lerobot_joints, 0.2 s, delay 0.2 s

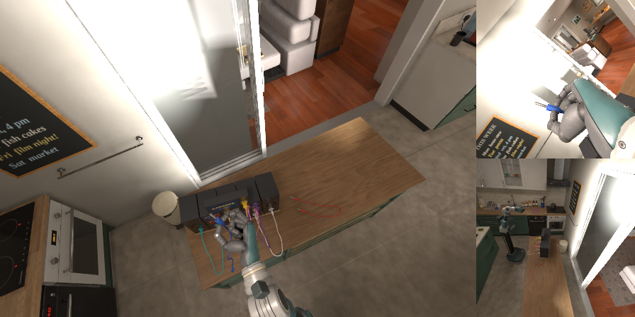R joints 125 41 -52 73 -106 68 -72, 555 -167 1654, 53 85 2, 85 -53 -1, 2, tips 18 33 107, 18 56 109, 6 45 63, -10 43 56, -22 42 51. Torso joints 684. Base. Camera 388 -291 2213, 53 10 -84, -4 -99 -14
{"j1.pos": 125.4, "j2.pos": 41.0, "j3.pos": -52.1, "j4.pos": 73.0, "j5.pos": -105.5, "j6.pos": 68.5, "j7.pos": -72.5, "grip.pos": 2, "thumb_x.pos": 18.4, "thumb_y.pos": 33.5, "thumb_z.pos": 106.9, "index_x.pos": 18.5, "index_y.pos": 56.2, "index_z.pos": 108.5, "middle_x.pos": 6.3, "middle_y.pos": 44.7, "middle_z.pos": 62.8, "ring_x.pos": -9.8, "ring_y.pos": 42.9, "ring_z.pos": 55.5, "little_x.pos": -22.0, "little_y.pos": 41.9, "little_z.pos": 51.0, "t1.pos": 683.5, "forward.pos": 0.0, "left.pos": 0.0, "turn_left.pos": 0.0}

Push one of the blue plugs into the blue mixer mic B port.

{"j1.pos": 125.4, "j2.pos": 41.1, "j3.pos": -52.0, "j4.pos": 73.0, "j5.pos": -105.5, "j6.pos": 68.5, "j7.pos": -72.6, "grip.pos": 0, "thumb_x.pos": 19.1, "thumb_y.pos": 45.5, "thumb_z.pos": 101.0, "index_x.pos": 21.4, "index_y.pos": 44.4, "index_z.pos": 101.5, "middle_x.pos": 6.3, "middle_y.pos": 44.8, "middle_z.pos": 62.8, "ring_x.pos": -10.0, "ring_y.pos": 42.8, "ring_z.pos": 55.6, "little_x.pos": -21.3, "little_y.pos": 41.0, "little_z.pos": 51.6, "t1.pos": 683.5, "forward.pos": -10.8, "left.pos": 114.5, "turn_left.pos": -2.2}
